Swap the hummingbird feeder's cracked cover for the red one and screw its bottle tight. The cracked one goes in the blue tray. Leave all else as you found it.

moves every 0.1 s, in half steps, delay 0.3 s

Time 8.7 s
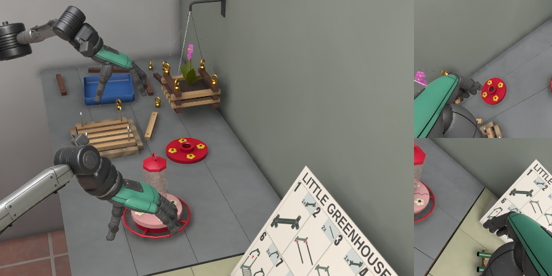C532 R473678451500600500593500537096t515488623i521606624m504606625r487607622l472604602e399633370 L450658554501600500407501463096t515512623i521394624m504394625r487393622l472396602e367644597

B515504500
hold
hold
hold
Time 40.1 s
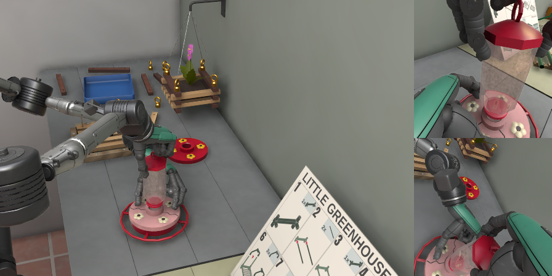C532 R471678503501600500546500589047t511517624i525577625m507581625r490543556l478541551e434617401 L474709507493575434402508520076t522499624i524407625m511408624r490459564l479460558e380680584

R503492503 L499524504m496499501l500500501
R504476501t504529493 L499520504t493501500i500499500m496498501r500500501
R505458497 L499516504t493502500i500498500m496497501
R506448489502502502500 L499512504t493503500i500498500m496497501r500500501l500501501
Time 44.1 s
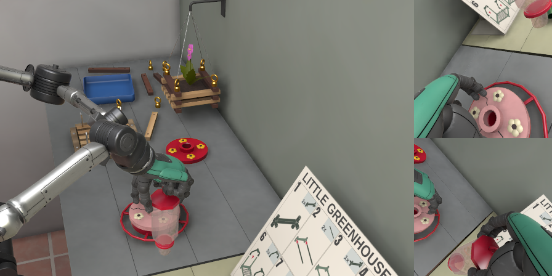C532 R482667457499600500579500561047t516516624i524577625m506580625r490543556l478541551e409634377 L473704502500600501403500522075t515499625i524411626m506408626r490459566l478461560e397665575

Lt500497500i500504500m500505500
L500502500t500497500i500504500m500505500
Lt500497500i500504500m500505500
L500502500t500497500i500505500m500505500
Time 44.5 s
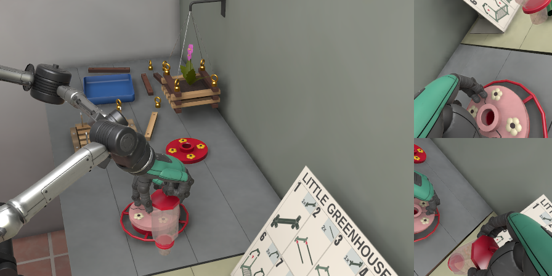C532 R482667457499600500579500561047t516516624i524577625m506580625r490543556l478541551e409634377 L473707502500600501403500522065t515495625i524415626m506415626r490459566l478461560e397665575

Lt500497500i500505500m500506500
Lt500497500i500505500m500506500
Lt500496500i500506500m500506500
Lt500496500i500506500m500506500
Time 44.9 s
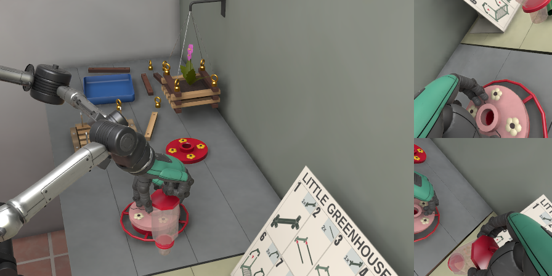C532 R482667457499600500579500561047t516516624i524577625m506580625r490543556l478541551e409634377 L473707502500600501403500522055t515492625i524421626m506422626r490459566l478461560e397665575

L498500500t500496500i500506500m500506500
Lt500495500i500506500m500503500
Lt500495500i500506500m500500499
Lt500499500i500506500
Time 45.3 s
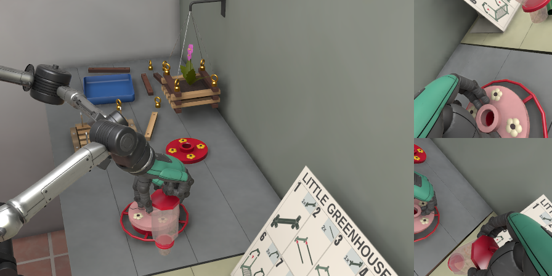C532 R482667457499600500579500561047t516516624i524577625m506580625r490543556l478541551e409634377 L473707502500600501403500522045t515488625i524428626m506429626r490459566l478461560e397665575

L500500500t500494499i499503499m500505499
Lt501485498i499506498m500508498r500500498l501499498
Lt501482497i499507498m500508498r500500497
Lt501482497i499507498l501499497
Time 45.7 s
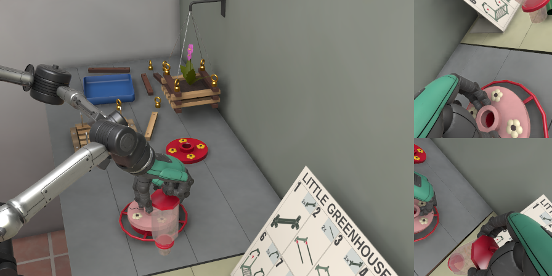C532 R482667457499600500579500561047t516516624i524577625m506580625r490543556l478541551e409634377 L473707502500600501403500522039t515486625i524433626m506430625r490459566l478461560e397665575

Lt501481497i498509498m500509498r500500497
Lm500510497r500500497l500500498
Lr500500497l500500498
Lt501480496i499509497r500500497l500500498
L500492500t501479496l500499498
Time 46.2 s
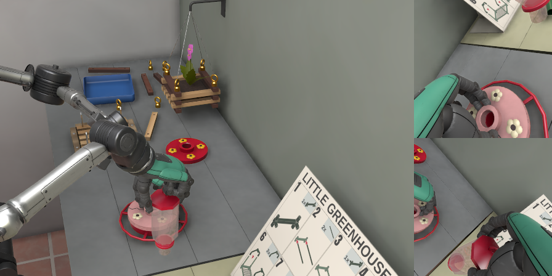C532 R482667457499600500579500561047t516516624i524577625m506580625r490543556l478541551e409634377 L473707502500600501403500522037t515484625i524433626m506432625r490459562l479460556e397665575

L500480500i499510497r500499497l500499498
L492466517498498500500l500499498
L482458545498492500500t501478495m500511496l500499498
L473458576500488500500t502477495r499499499
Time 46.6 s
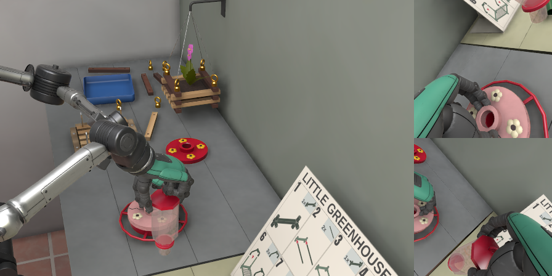C532 R482667457499600500579500561047t516516624i524577625m506580625r490543556l478541551e409634377 L473707502500600501403500522036t515484625i524434625m506432625r490459559l479460554e397665575

L468462593500484500500t502476495i498511497m499512496
L464468601500484502500r499499499e454484572
L464470603500482502500r500499499e448482571
L464470601502482502500e444482568
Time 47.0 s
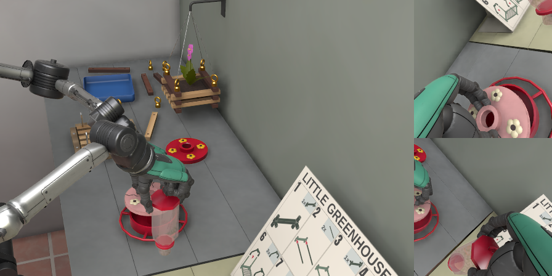C532 R482667457499600500579500561047t516516624i524577625m506580625r490543556l478541551e409634377 L471700510501600500402501518036t515484624i524434625m507432625r490458557l478458551e394663582

L462472600502482500500e441484563
L462474602500484500500
L463476605500484502500
L463482605500482502500
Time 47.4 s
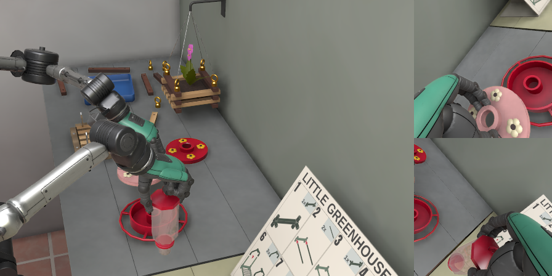C532 R482667457499600500579500561047t516516624i524577625m506580625r490543556l478541551e409634377 L464694528500600500400500508036t516484624i524434625m506432626r490457556l478458551e384660596

L463488605502482502500
L461492604502482500500
L463496605500484500500e418476538
L463498605500484500500e417470533
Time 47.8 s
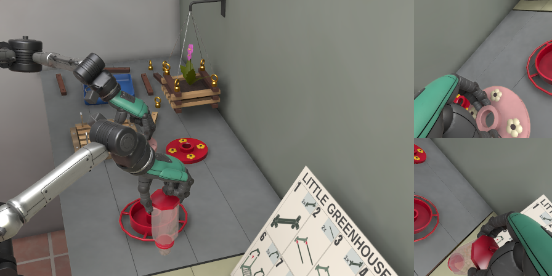C532 R482667457499600500579500561047t516516624i524577625m506580625r490543556l478541551e409634377 L456689551500600500400500494036t516484624i524434625m506432626r490457556l478458551e370657608

L463498605500482500500e421468526
L463498605500482502500
L463500605500482502500
L463500605502484500500
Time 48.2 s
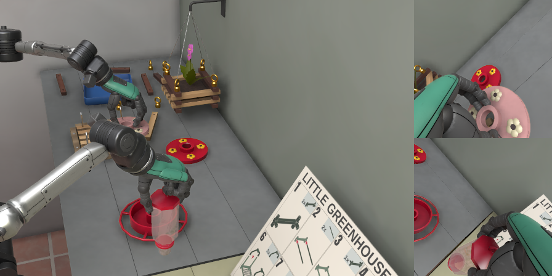C532 R482667457499600500579500561047t516516624i524577625m506580625r490543556l478541551e409634377 L448688572501600500402501483036t516484624i524434625m506432626r490457556l478458551e354653615

L461500604502482500500
L463498605500482500500
Rt503529493 L463498605500482500500t500476495m500512495
L463498605500484500500
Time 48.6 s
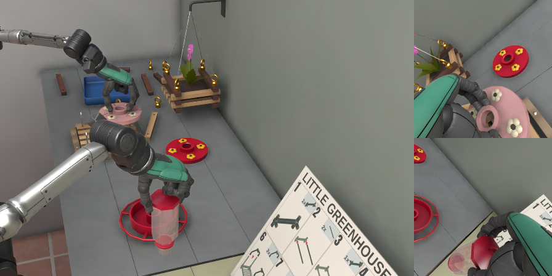C532 R482667457499600500579500561047t516516624i524577625m506580625r490543556l478541551e409634377 L441688593500600500404500471036t516484624i524434625m506432626r490457556l478458551e338647619

L463500605500484500500
L463502605500482500500
L463506605500482500500
L463512605500482500500
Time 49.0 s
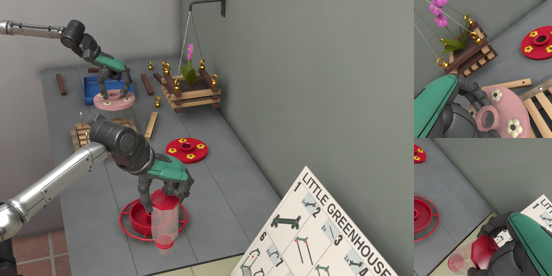C532 R482667457499600500579500561047t516516624i524577625m506580625r490543556l478541551e409634377 L434688611500600500408500461036t515484624i524434625m506432625r490457556l478458551e327641619

L465518605502482500500
L466528601502482500500
L466536599500482500500
L469540598500484500500
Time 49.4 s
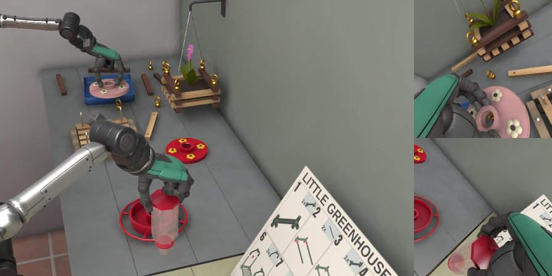C532 R482667457499600500579500561047t516516624i524577625m506580625r490543556l478541551e409634377 L426689635500600499414500449036t515484624i524434625m506432625r490457556l478458551e320637618

L469540598502484500500
L473536586502484500500
L477528569502486500500
L487518542
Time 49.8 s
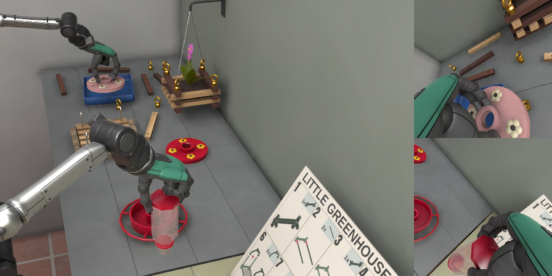C532 R482667457499600500579500561047t516516624i524577625m506580625r490543556l478541551e409634377 L420695653500600499420500440036t515484624i524434625m506432625r490457556l478458551e319637618

L494508519500496498500
hold
hold
hold
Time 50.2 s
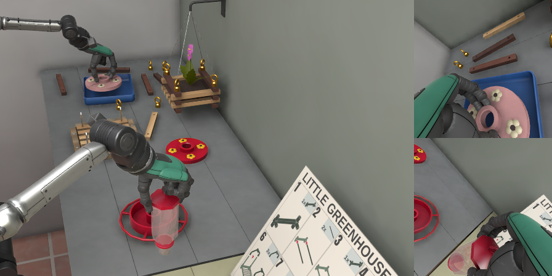C532 R482667457499600500579500561047t516516624i524577625m506580625r490543556l478541551e409634377 L415702669500600500427499432036t515484624i524434625m506432625r490457556l478458551e321639618

L512506509
L525516518
L524530513
L511538506
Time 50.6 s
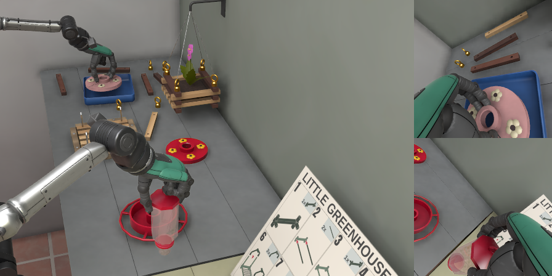C532 R482667457499600500579500561047t516516624i524577625m506580625r490543556l478541551e409634377 L415703670501600500427500431036t515484624i524434625m506432625r490457556l478458551e321639618

L500534500
L498524500e504500501
L498514500
L500506502
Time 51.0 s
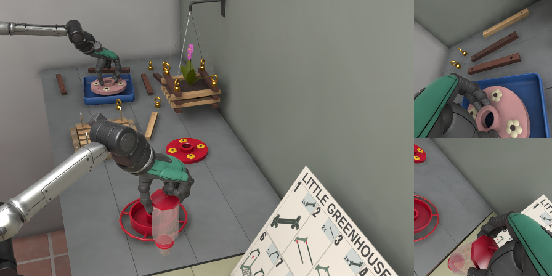C532 R482667457499600500579500561047t516516624i524577625m506580625r490543556l478541551e409634377 L419708673500600499427500431036t515484624i524434625m506432625r490457556l478458551e326644618

L498502500t502476495m500513495
hold
hold
hold
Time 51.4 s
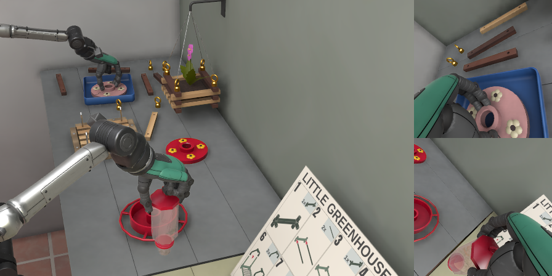C532 R482667457499600500579500561047t516516624i524577625m506580625r490543556l478541551e409634377 L418712673501600500427500431036t515484624i524434625m506432625r490457556l478458551e327644619

Lt501482497i499508498m500510496
Lt500494499i500503499m500503499
L500498500t500501500i500499500m500499500
L500496500t500501500m500499500
L500494500t500501500i500498500m500498500
L500488500500502500500t500501500i500497500m500498500
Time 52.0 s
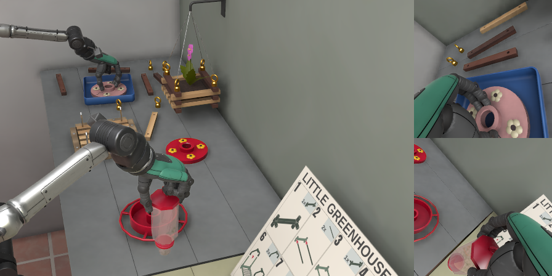C532 R482667457499600500579500561047t516516624i524577625m506580625r490543556l478541551e409634377 L418712673501600500427500431037t515485624i524434625m506432625r490457556l478458551e327644619

L501470496500506500500t500504500i500493500m500493500r500501501l500501501
L504450489500512500500t500508500i500486500m500487500r500501502l500500503
L513444458500520500500t500512500i500482500m500483500r500502506l500501503
Rt501529493m500486496 L522448427500524500500t500508500r500501504l501502506
